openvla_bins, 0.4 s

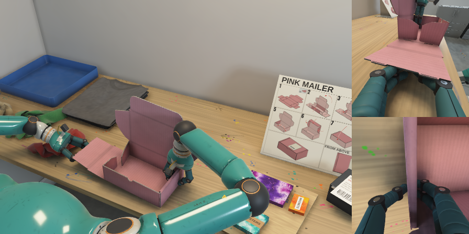R 4 217 1315, -10 73 68, -86 -41 30, 3, tips 0 -12 145, 12 8 144, -12 8 145. L -328 145 1432, 88 48 4, -27 56 -78, 8, tips 0 13 145, 12 -12 147, -12 -12 147. Base. Camera 954, -4 -82 -57

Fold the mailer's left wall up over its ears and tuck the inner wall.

127 127 129 116 142 112 0 128 128 128 128 129 129 128 128 128 128 128 128 128 128 128 17 128 128 128 128 128 128 128 128 128 128 128 128
